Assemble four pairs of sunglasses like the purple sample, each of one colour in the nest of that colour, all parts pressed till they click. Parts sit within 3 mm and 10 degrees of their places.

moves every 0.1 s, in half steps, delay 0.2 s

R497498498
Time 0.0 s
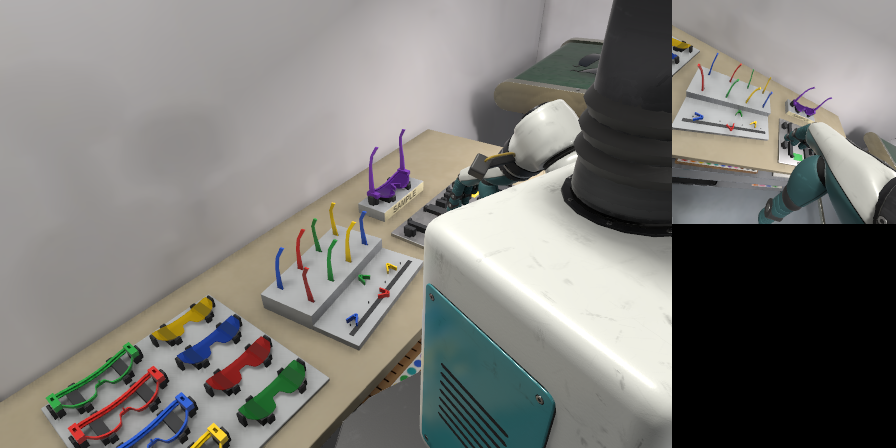C534 R554622421500600500455500589096t515488623i521606624m504606625r487607622l472604602e638542382

hold
Ri501500500r500489501l500498501
Ri502500500m501500500r500458494l502476507
Rm502500500r502437467l506446496
Rm502500500r503449447l507439468
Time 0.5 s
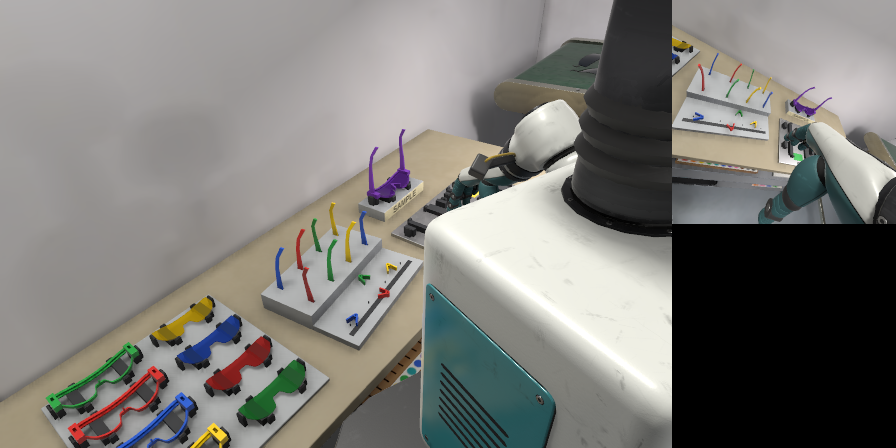C534 R554622421500600500455500589096t515488623i522605624m504606625r487600622l472602603e638542382

Ri501500500r502476456l505461455
Rr501496479l501489465
Rl500501483
Rr500500498
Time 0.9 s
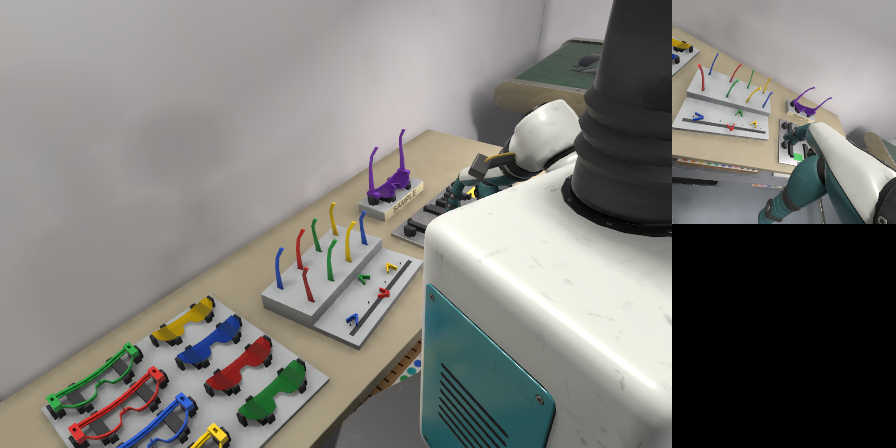C534 R554622421500600500455500589096t515488623i523605624m506606625r490539572l479538570e638542382

R497498501r500501496l501500497
R499496506502502501500
R501492514503504502500r500500498
R504486521506506501500r500500499
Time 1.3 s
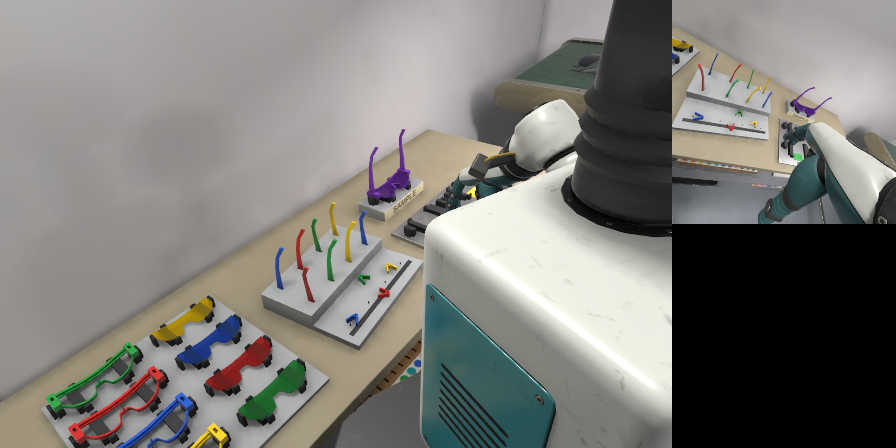C534 R554621421500600500455500589096t515488623i524605624m506606625r490540568l479539560e638542382

R508482530508508502500
R513480538510510506500
R517476545512514507500
R523474551513516505500
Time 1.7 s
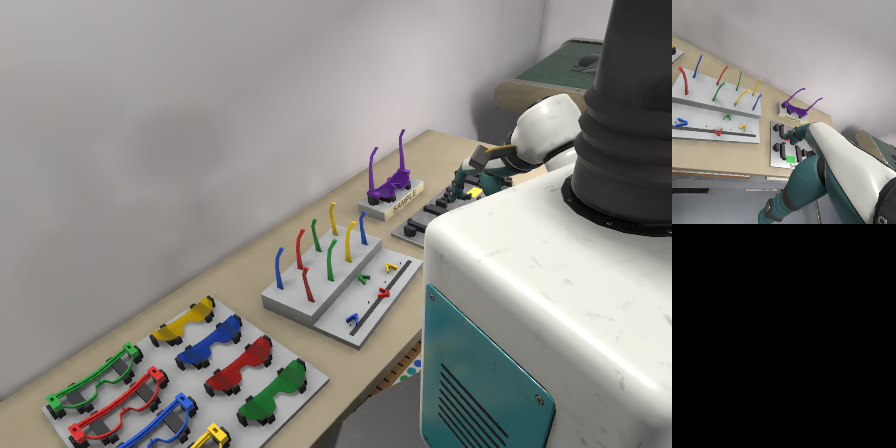C534 R556619427498600505460495591096t515488623i524605624m506606625r490540566l479539560e640544381

R526470558515518506500
R530468560515522509500
R536468561514524511500
R540470561514524511500
